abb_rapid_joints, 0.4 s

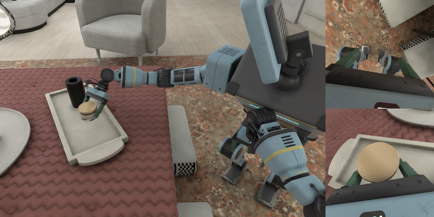R joints 49 63 29 60 91 -67 -55, 559 -744 99, 76 13 -64, 18 -98 1, 90. L joints 119 3 -83 131 82 -105 126, 310 -18 105, -6 0 -100, 0 -100 0, 110. Torso joints 26. Camera 954 91 781, -60 -52 -61, -65 76 0
T_ROB_R: MoveAbsJ [48.6,63.1,29.4,60.4,90.9,-67.3,-55.4], vmax, fine, tool0;
T_ROB_R: g_MoveTo 89.6;
T_ROB_L: MoveAbsJ [118.7,3.2,-83.0,131.1,82.3,-104.6,126.2], vmax, fine, tool0;
T_ROB_L: g_MoveTo 110.0;
Set_torso [26.1];

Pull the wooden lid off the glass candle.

T_ROB_R: MoveAbsJ [47.8,62.8,29.8,62.0,91.5,-68.4,-56.0], vmax, fine, tool0;
T_ROB_R: g_MoveTo 79.6;
T_ROB_L: MoveAbsJ [121.0,3.0,-83.6,130.1,82.7,-103.3,123.3], vmax, fine, tool0;
